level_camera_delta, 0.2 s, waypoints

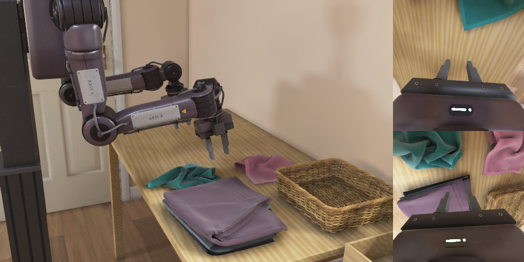R 74 481 1186, 20 98 8, 90 -21 37, 40. L -51 482 1481, 19 98 8, -90 20 -38, 40. Base. Camera 623, 0 33 95, 100 -1 0

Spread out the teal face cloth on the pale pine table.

R500500500501500501500 L507514477499501500500 B500500500
